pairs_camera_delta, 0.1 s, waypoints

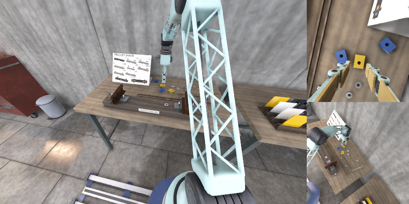R 103 -227 1009, 1 76 65, 7 -64 76, 51. Base. Head -20 42. Camera 597, 0 -75 -67

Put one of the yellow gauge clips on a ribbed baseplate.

position x=-2 y=+10 z=+13 rotation rx=+1.3 ry=+0.1 rz=+0.2 | base forward=+0 left=+0 turn_left=+0.0 | head pan=+0.6 tilt=-0.1
